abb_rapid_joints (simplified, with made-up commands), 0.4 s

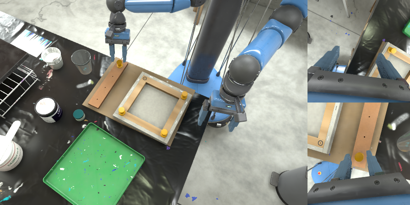R joints 69 -10 109 25 -90 110, 285 -486 71, 45 2 -89, 5 -100 0, 39. L joints -35 30 76 -7 -88 -150, 580 -104 162, 32 -7 -95, -9 -100 4, 94. Torso joints 818. Camera 867 -315 836, -45 0 -89, -9 99 4
T_ROB_R: MoveAbsJ [69.1,-9.8,109.1,25.2,-90.4,110.1], v10, fine, tool0;
T_ROB_R: g_MoveTo 39.4;
T_ROB_L: MoveAbsJ [-35.4,29.5,76.3,-7.5,-88.4,-150.1], v10, fine, tool0;
T_ROB_L: g_MoveTo 94.0;
Set_torso [817.9];

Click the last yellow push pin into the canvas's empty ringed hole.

T_ROB_R: MoveAbsJ [68.3,-9.7,104.8,25.2,-86.2,109.0], v80, fine, tool0;
